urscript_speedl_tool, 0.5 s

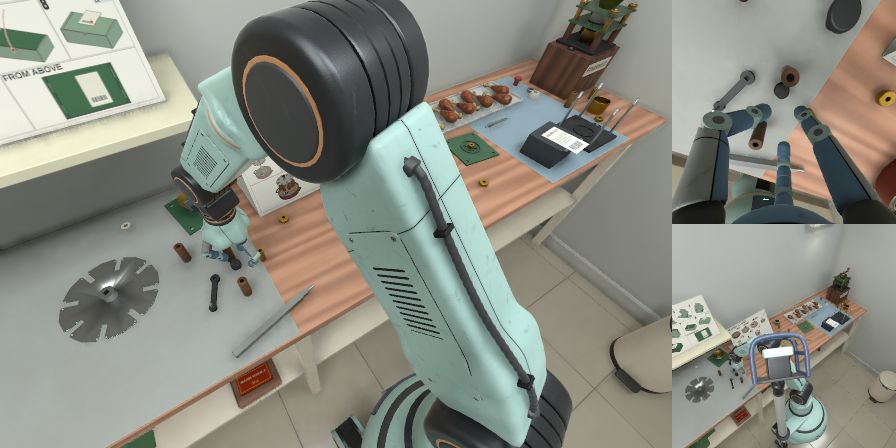R -228 590 381, -8 99 7, 87 3 49, 44, tips 0 -25 146, 14 15 156, -39 22 147. Base. Head -32 52. Camera 670, 0 79 62, 100 0 0

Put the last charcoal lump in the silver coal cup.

speedl(in_tool([0.002, -0.006, 0.015, 0.01, 0.02, -0.03]), a=5)
rq_move(175)
set_thumb([0.000, 0.000, 0.000])
set_index([0.000, 0.000, 0.000])
set_middle([0.000, 0.000, 0.000])
set_base([0.000, 0.000, 0.000])
set_head([0.00, 0.00])
